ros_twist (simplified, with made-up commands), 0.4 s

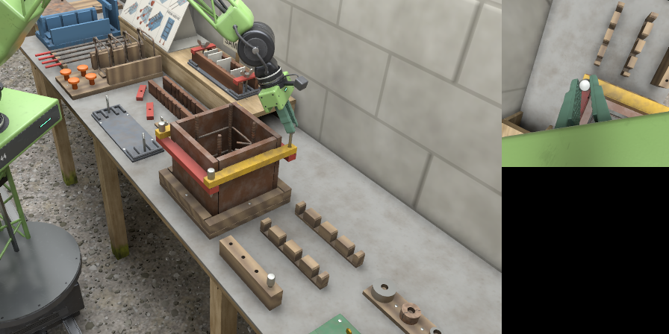R 979 103 242, 46 -1 -89, -3 -100 -1, 16. Base. Camera 1168 -975 950, -21 77 -61, 95 30 5

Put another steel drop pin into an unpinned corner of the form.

twist: {linear: {x: 0.001, y: 0.000, z: -0.082}, angular: {x: 0.00, y: 0.00, z: 0.00}}
gripper: {position: 0.000}
cmd_vel: {linear: {x: 0.000, y: 0.000}, angular: {z: 0.000}}
